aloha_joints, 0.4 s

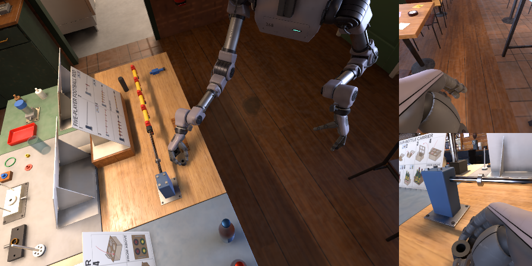R joints 32 -1 55 14 -35 36, 711 -204 878, 32 57 -75, 87 -50 0, 23, tips 15 27 124, 22 66 126, 5 65 125, -11 40 61, -27 38 56. L joints -36 23 135 0 -74 98, 301 346 915, 29 -42 -86, -35 -88 31, 96, tips 15 12 123, 26 -105 124, 5 -106 125, -16 -106 122, -40 -102 103. Torso joints 536. Base. Camera 1052 241 1873, -43 -38 -82, -52 84 -11
[-0.623, 0.401, 2.350, -0.003, -1.294, 1.707, 1.00, 0.015, 0.012, 0.123, 0.026, -0.105, 0.124, 0.005, -0.106, 0.125, -0.016, -0.106, 0.122, -0.040, -0.102, 0.103, 0.551, -0.019, 0.958, 0.247, -0.611, 0.637, 0.24, 0.015, 0.027, 0.124, 0.022, 0.066, 0.126, 0.005, 0.065, 0.125, -0.011, 0.040, 0.061, -0.027, 0.038, 0.056, 0.536, 0.000, 0.000, 0.000]

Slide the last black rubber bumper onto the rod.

[-0.624, 0.401, 2.350, -0.003, -1.292, 1.708, 1.00, 0.015, 0.012, 0.123, 0.026, -0.105, 0.124, 0.005, -0.106, 0.125, -0.016, -0.106, 0.122, -0.040, -0.102, 0.103, 0.450, 0.051, 1.322, 0.161, -0.964, 0.659, 0.09, 0.016, 0.037, 0.122, 0.022, 0.060, 0.125, 0.005, 0.061, 0.124, -0.011, 0.041, 0.058, -0.027, 0.039, 0.052, 0.536, 0.000, 0.000, 0.000]
